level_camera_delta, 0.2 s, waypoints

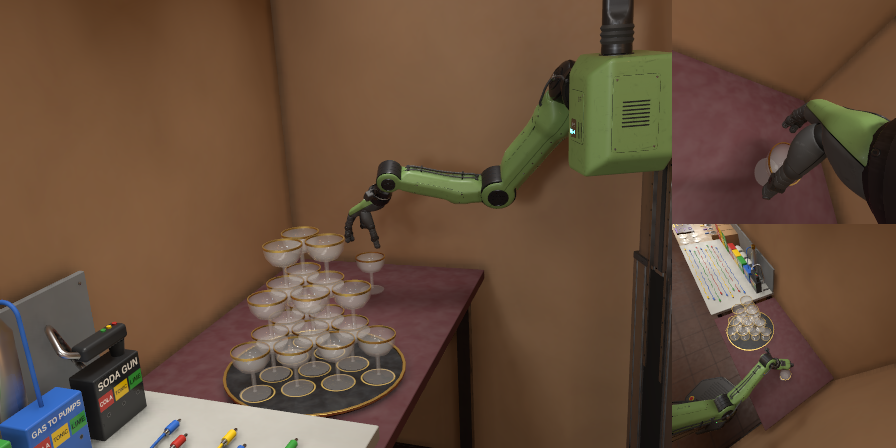R 30 605 1921, 1 100 0, -68 0 73, 93, tips 15 -8 124, 24 101 125, 7 101 125, -10 40 66. Base. Camera 774, -2 28 96, 100 8 0

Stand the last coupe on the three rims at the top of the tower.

R513521534501511501501t500501500i500500500m500500500r500500499 B500500500
